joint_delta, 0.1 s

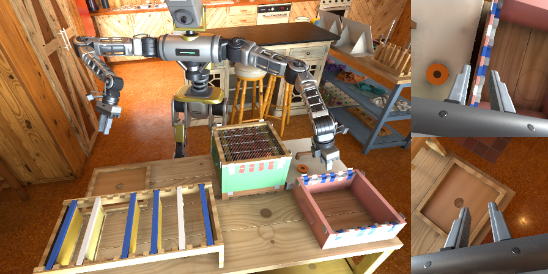R joints 108 60 -122 121 54 -70 93, 474 -294 248, 50 -21 -84, -39 -92 0, 28. L joints 69 68 -84 55 71 -78 -77, 414 637 155, -12 32 -94, 93 36 0, 28. Torso joints 441. Base. Camera 1151 342 821, -76 -20 -62, -22 97 -4

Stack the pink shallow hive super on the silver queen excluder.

R501500500500502499499500 L485461499404513540449500 T499 B500500500
